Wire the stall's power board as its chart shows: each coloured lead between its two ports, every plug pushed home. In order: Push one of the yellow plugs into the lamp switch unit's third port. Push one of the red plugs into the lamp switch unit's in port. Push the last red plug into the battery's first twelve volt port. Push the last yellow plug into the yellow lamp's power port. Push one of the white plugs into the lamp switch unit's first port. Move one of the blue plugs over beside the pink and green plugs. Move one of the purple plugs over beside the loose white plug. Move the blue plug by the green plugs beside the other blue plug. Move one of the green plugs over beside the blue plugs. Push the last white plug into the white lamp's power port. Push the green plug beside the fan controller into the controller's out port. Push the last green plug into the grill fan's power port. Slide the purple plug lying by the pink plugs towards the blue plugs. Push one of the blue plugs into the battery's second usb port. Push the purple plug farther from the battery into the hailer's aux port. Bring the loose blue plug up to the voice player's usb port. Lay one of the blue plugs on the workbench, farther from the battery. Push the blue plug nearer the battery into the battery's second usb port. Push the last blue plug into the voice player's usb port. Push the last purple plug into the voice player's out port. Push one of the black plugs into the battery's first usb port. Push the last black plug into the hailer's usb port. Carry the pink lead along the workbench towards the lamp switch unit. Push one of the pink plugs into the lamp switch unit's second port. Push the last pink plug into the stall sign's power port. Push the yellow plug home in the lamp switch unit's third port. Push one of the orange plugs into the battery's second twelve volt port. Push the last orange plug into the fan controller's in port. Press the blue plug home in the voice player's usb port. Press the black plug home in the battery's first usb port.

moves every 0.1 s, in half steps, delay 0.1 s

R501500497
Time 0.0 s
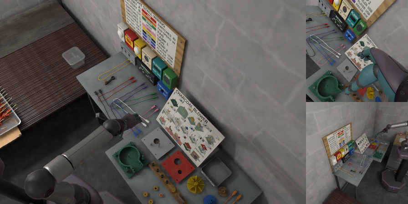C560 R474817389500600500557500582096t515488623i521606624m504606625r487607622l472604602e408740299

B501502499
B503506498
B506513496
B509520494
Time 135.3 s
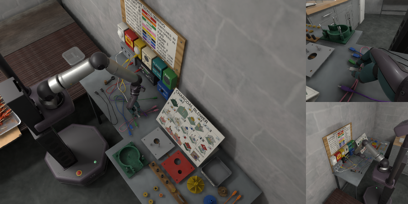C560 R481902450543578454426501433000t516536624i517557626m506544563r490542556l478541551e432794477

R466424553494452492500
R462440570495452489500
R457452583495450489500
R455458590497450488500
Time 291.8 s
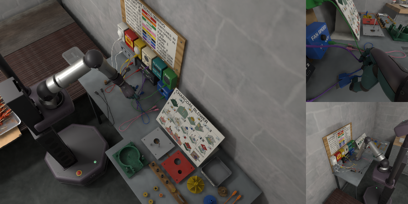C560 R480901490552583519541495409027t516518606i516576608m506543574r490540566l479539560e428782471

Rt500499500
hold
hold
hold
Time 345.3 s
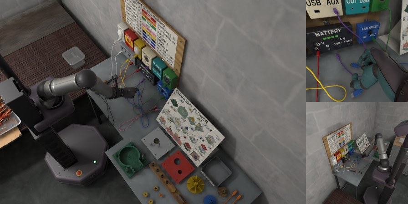C560 R470896496503582558600499496017t517524607i517569608m506543574r490540566l478539560e424775433

R509514501t500503500
R509516501
R510516502497500499500t500501500i500498500
R510514502t500502499i501496499m500500497r500500497l500500498
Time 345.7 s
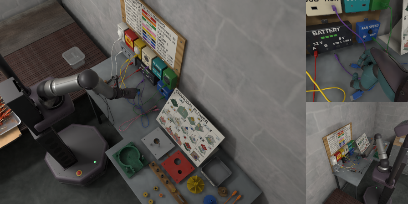C560 R472898496505582557600498496015t517525606i517567608m506543574r490540566l478539560e426778434

R510514502497500497500t500501500i500499500m500501500r500501500l501500500
R508514503i499502500m500500501r500500501
R508514503i499503501l500500501
R510514502499502498500
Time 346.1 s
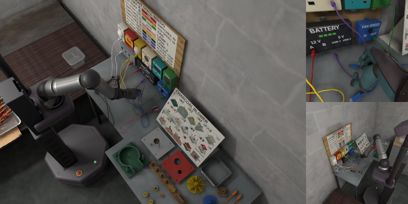C560 R473901496505583556600497496013t517527606i517566607m506544574r490540566l479539559e428780436

R509514501499502498500
R509514501499502498500
R508514503
R505508502499500498500
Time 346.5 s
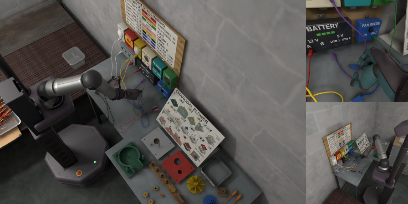C560 R475903497506583556600496495013t517527606i517567608m506543574r490540566l478539560e430782437

R503504501
hold
hold
hold
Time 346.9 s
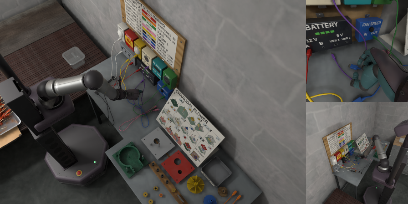C560 R476905497507583555600495495013t517527606i517567608m506543574r490540566l478539560e430784438

hold
R504508505494502500500
R510516509489504500500
R519524514483504501500
R523528514483506501500
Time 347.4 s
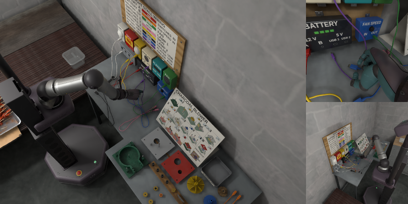C560 R477906497507584554600495494013t517527606i517567608m506543574r490540566l478539560e431784440

R525530513485504500500
R524532510
R518532508
R510528504
